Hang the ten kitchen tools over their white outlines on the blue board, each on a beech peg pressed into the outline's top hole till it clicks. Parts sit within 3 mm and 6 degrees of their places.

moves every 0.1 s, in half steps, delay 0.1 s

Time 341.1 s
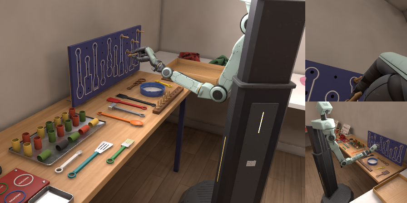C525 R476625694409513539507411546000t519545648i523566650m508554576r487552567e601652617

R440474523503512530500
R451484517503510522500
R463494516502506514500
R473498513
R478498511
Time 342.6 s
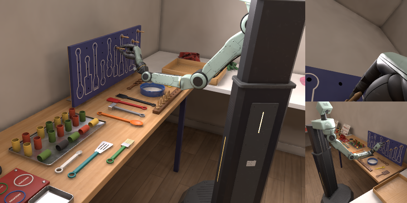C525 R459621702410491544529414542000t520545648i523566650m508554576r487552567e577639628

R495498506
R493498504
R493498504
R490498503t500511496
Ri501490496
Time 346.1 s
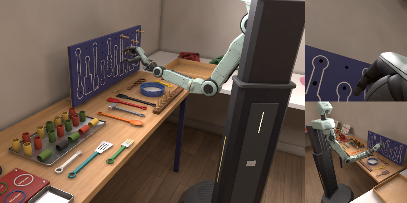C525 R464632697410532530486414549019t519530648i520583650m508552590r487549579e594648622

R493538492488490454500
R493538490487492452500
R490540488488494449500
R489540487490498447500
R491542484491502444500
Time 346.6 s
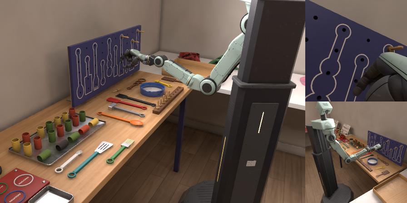C525 R463645694433572519447437557019t520530648i520583650m508552590r487549579e589646625

R488544481490506442500
R487546479492510440500
R486546475493512437500
R484546476495514437500
R483542478495514445500
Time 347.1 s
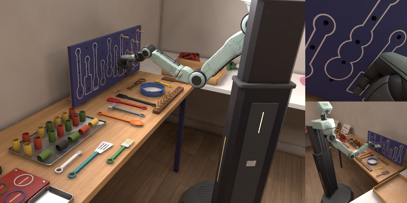C525 R461660688484597516429478567019t520530648i520583650m508552590r487549579e570634627

R480536483497512457500
R481530491498508467500
R484526497499506477500
R489524499500504487500
R494524500500500494500
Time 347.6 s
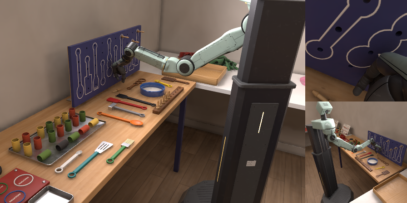C525 R458668686513598514431499573019t520530648i520583650m508552590r487549579e554620629

R498518501
R500508500500500500500
hold
hold
hold
R497502499
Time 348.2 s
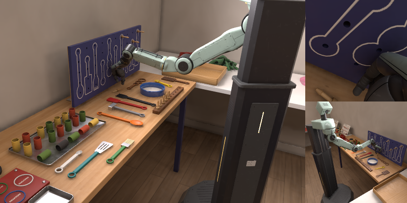C525 R458671686515598514431500572019t520530648i520583650m508552590r487549579e554619629

R497504497
R494504495500502500500
R492508496
R490514495
R492522494500502500500
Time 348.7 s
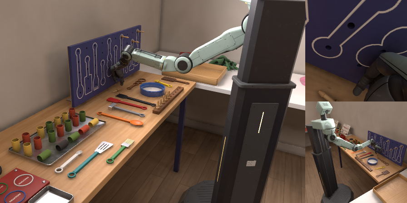C525 R456673685515598513432500573019t520530648i520583650m508552590r487549579e552617628

R492528496
R494532495
R497530497
R499526498
R500516500
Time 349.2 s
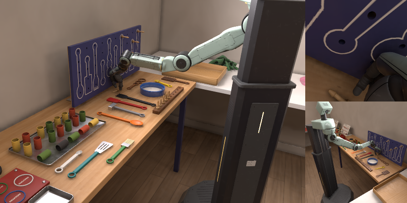C525 R454681684515598513432500574019t520530648i520583650m508552590r487549579e550615628

R500510500
hold
hold
hold
R501504502503502497500
R501506504506502494500
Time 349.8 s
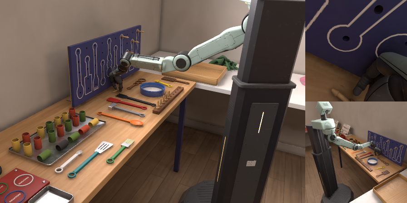C525 R455683684516598514433500574019t520530648i520583650m508552590r487549579e549614628

R499504503
hold
R501502502
Ri500498500
Rt500504500i501495500
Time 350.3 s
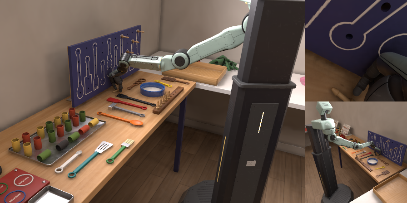C525 R454683685517597516433500574018t520530648i520582650m508552590r487549579e548612628

hold
R502502499i501494500
Rt500503501i501494500
Ri500494500
Rt500504500i501494500
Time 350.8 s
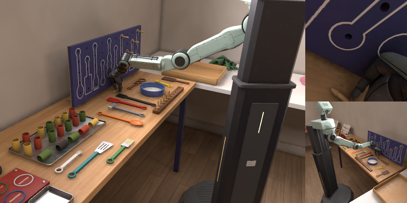C525 R454683685517597516433500574010t520535649i521576651m508552590r487549579e548612628

Rt500506500i501493500
Rt500506500i501493500
Rt500505500i501492499
Rt500503499i501493498
Rt501507497i502490496m500500497r500500498
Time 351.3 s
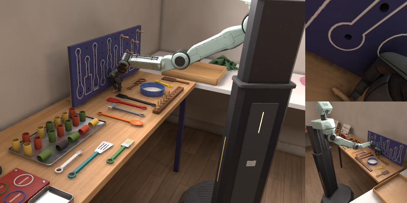C525 R454683685517597516433500574004t520539650i521571652m508552590r487549579e548612628

Rt501511496i502487495m500499496r500500496
hold
Rm500500496r500500497
Rm500500496r500500497
R502502499m500500496r500500497
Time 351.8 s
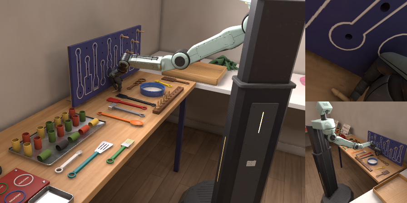C525 R454683685517597516433500574003t520539649i521570651m508552584r487549574e548612628

R502500499m500500496r500501497
R502498499m500500496r500501497
R500492500t501509498i502490497m500500496r500501497
R500486500t501506498i501493498m500501497r500501497
R500482500t501505499i501494499m500501499r500501499
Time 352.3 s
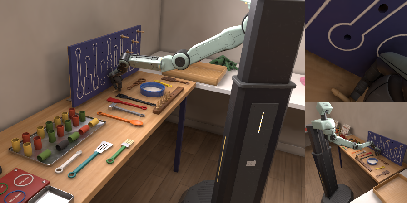C525 R455682685517597516433500574004t520539649i522570651m508552578r487550569e549613628

R502480499m500501502r500500501
R500478500i501494498r500500502
R500482500m500500502
R500488500
R500496500
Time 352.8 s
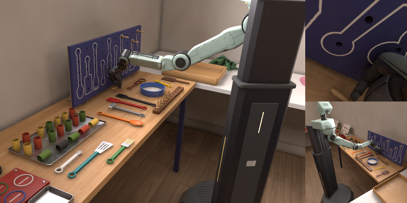C525 R455677685517597516433500574005t520538649i522570651m508553580r487551571e549614628

hold
Rt501507498m500500501r500499501
R502498499
R504492499
R508484498
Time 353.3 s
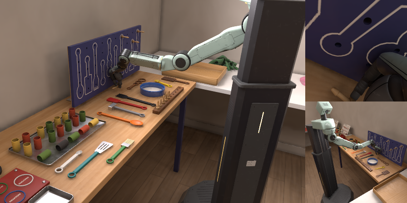C525 R455676684518597516433500574004t520539649i522570651m508553581r487550571e550614628

R515474500500498500500
R526468502497492499500
R543466522494480494500
R561466542491470490500t501508498i501492498m500500499
R577470558491462490500t501509498i501491498m500500498r500501498
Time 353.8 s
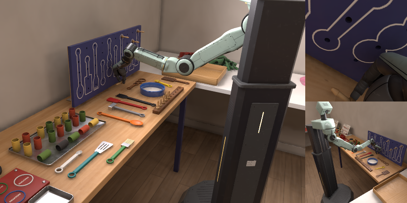C525 R464668689519597515424505564004t520539649i522571651m508553581r487550571e558623631

R588476567491458490500t501510497i501489497m500500497
R597480568491456492500t502511497i502488496m500501497r500501497
R603484566492454494500
R610490564492452496500m500501498r500501498
R613494559496454499500t501511497m500500499
